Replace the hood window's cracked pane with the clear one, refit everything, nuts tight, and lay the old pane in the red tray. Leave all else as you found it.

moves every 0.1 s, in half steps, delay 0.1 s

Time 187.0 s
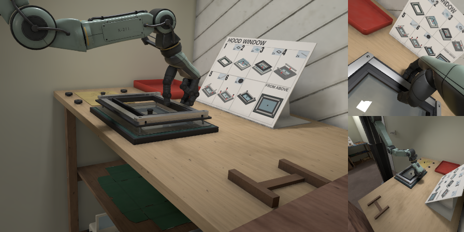C515 R507558505485598491584518551044t520523649i531587650m508587649r487552567e416504452

R496496500498500504500
R496496500498500502500
R498498500500500500500
R498500500502500498500
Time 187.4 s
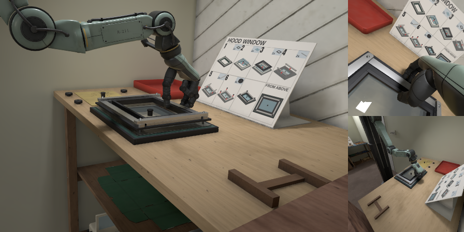C515 R506559505486599491584516551044t519523649i531587650m508587649r487552567e415505451

R498500498502500498500
R498498498500500498500
R498498500500500498500
R498498500500500500500
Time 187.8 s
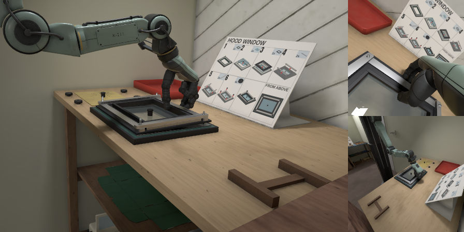C515 R506560505490599494585511552044t520524649i531587650m508587649r487552567e412507450

R498498500500500500500
R498500500502500498500
R498498500502500498500
Rt507549479i498480494m499479493
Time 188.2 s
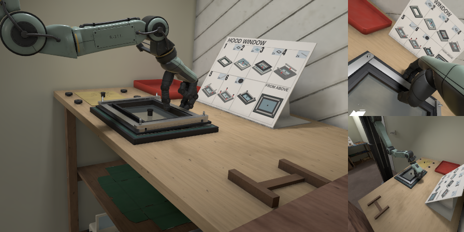C515 R506561505493600496585508552039t519526649i530582649m508586650r487552567e410508448

R500498500498500502500
hold
hold
R500494500497500506500
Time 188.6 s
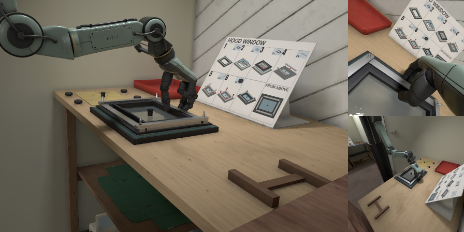C515 R506561505495600496585506552039t519527648i530583650m508587650r487552567e409509448

hold
Rm499476491
hold
R500494500497500506500
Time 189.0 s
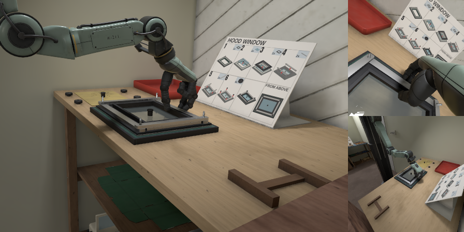C515 R506561505494600496585507552039t519528648i530584650m508587650r487552567e410508448

hold
hold
Rt505543482m499476489
Rt501514495i498484495m499488496
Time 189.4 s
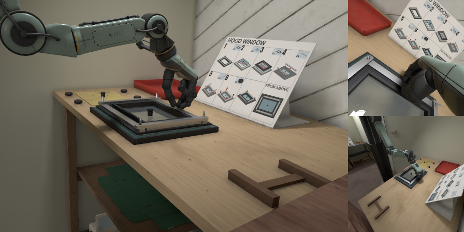C515 R506559505492600495585509552000t524563636i529571646m507566642r487552567e411507449

hold
R496510498503500494500i499484495m500492499
R496512498t500505497i500490497m500500501r500499502
Rt498481506i501508502m501516505r500498506
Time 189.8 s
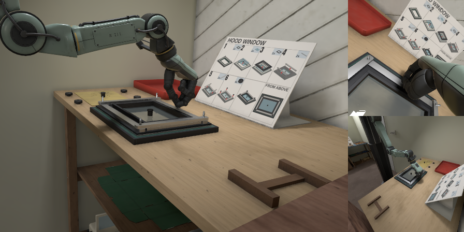C515 R506559505494600496585507552000t523562638i529569647m507560642r487552567e410508449

Rt496459509i502523504m501527507r500497510
Rt496457508i503527504m501531506r500499508
Rt498469504i502531504r500499506
Rt499478503i500512500r500499503
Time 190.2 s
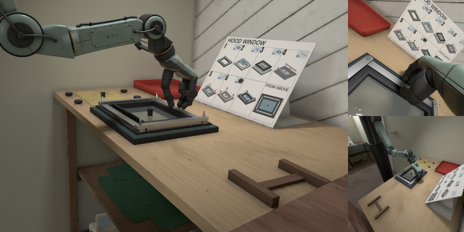C515 R506559505495600497585505552033t520534645i532587651m508585649r487549576e410508448

Rt500493501i499501499m500503500r500499502
Rt500500501
R500492500502500498500i499497499
R502482500502500496500
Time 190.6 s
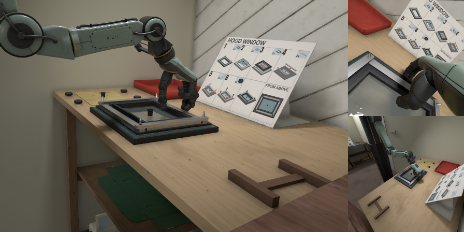C515 R506560505495600496585506552062t519515648i532597650m508595650r487548579e409509448

R502460498502500496500t500501500
R500438498505500494500t501501500i500499500
R498438500505500494500
R498456500
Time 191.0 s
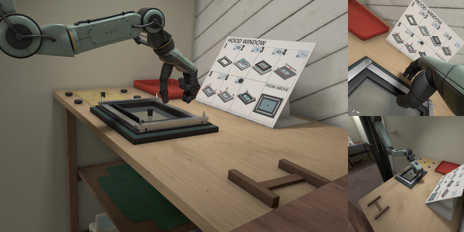C515 R506552505498600499586502552060t519517648i531595650m508595650r487548580e408509447

R500478500500500498500t500501500
hold
hold
hold
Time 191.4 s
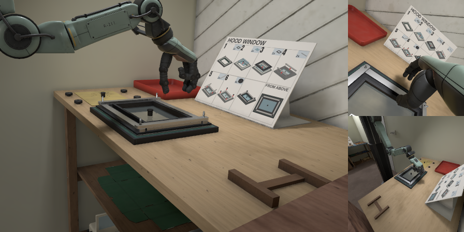C515 R506546505501600500586499552059t520517648i531595650m508595650r487548580e408509447

hold
Rt500499501i500503501
Rt500491502i499511502m500506501r500499509
Rt500480501i498522501m499517501r499503534
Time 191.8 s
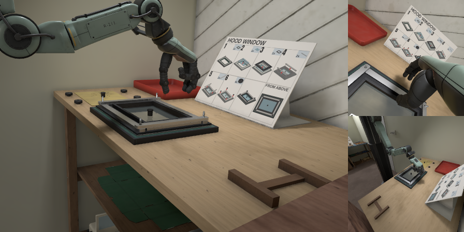C515 R506546505500600500586500552059t520517649i531595650m508595650r487548580e408509447

Rt500474498i497522499m497526500r497538561
Rt500479497i497518497m497524499r496571554
Rr498567528
Rr500542504
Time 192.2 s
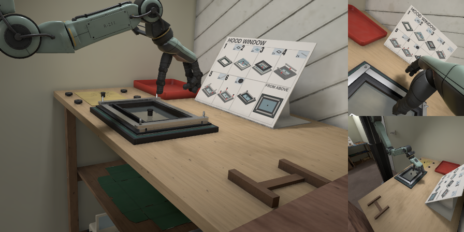C515 R506546505500600500586500552115t519489648i528623650m505623650r483598647e408509447

Rr501516498
Rr501508499
Rr500503499
Rt500506502i500496501m500499500r500499500
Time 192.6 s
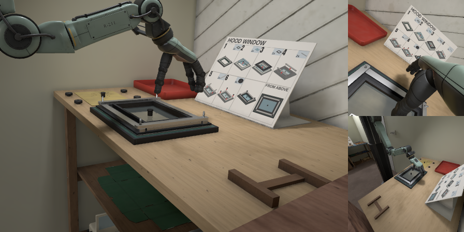C515 R506546505500600500586500552115t519487647i527625649m505626650r484626646e408509447

R495500508t500510501i500493501m500495500r500495500
R488500517500498500500t500512501i500490501m500492500r500492500
R478500534500494500500t500512500i500490500m500490500r500490500
R469500551500492500500t500510500i500490500m500490500r500489500
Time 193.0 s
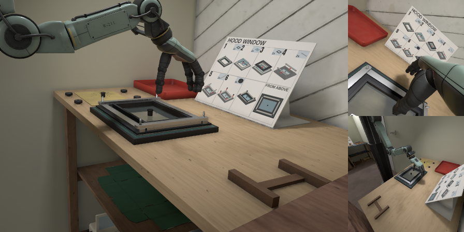C515 R505546507500600500585500552103t519497649i527617650m505621650r484621645e408509448

R461500564500492500500t500510500i500490500m500489500r500489500
R459500570500492500500t500510500i500490500m500489500r500489500
R457500570500492502500t500511500i500489500m500489500r500489500
R457498570500490500500t500510500i500490500m500489500r500489500
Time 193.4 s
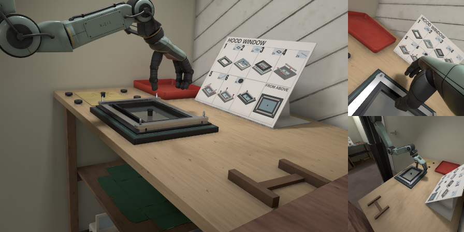C515 R497546520500600500582500557077t519509649i527604650m505607650r484607645e406509452

R456498572502490500500t500509500i500489500m500489500r500489500
R456500572502492500500t500507500i500495500m500489500r500494500
R457500570500492500500t500501500i500495500m500495500r500495500
R457498570500490500500t500502500m500496500r500496500
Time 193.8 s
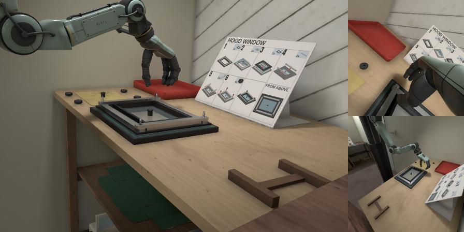C515 R488546536500600500578500563053t519521649i527591650m505593650r484594645e404508459

R456500572502490500500t500505499i500494499
R458500572502490500500t500499500i500499500m500499500r500499500
R457500570500490500500t500501500i500501500m500499500r500499500
R457502568500492500500t500499500
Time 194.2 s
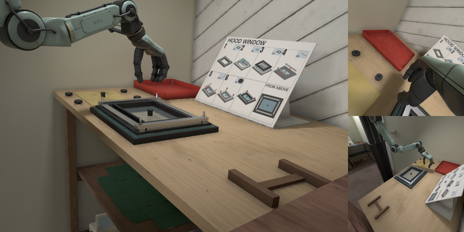C515 R478546552500600500573500568045t519524648i527587650m505590650r484590645e402506466

R461512562502492500500
R466528553502492500500
R476544538502494500500
R488556523
